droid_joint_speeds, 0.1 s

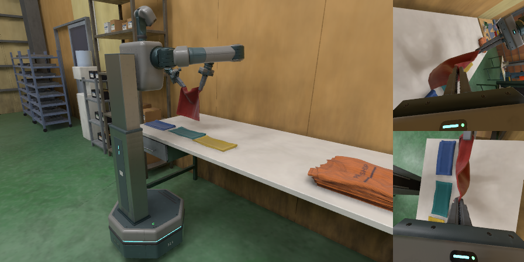R joints 94 34 -95 110 -73 74 -17, 519 -62 1130, -17 28 -94, 98 2 -17, 3. L joints 67 62 -74 117 119 -49 -158, 518 140 1131, 0 -82 -57, -26 -55 79, 7. Torso joints 851. Base. Camera -791 -1391 1356, 66 69 -30, 72 -69 -1

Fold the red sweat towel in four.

[0.00, 0.00, 0.00, 0.00, 0.00, 0.00, 0.00, 1.00, 0.00, 0.00, 0.00, 0.00, 0.00, 0.00, 0.00, 0.94, 0.000, 0.000, 0.000, 0.00]
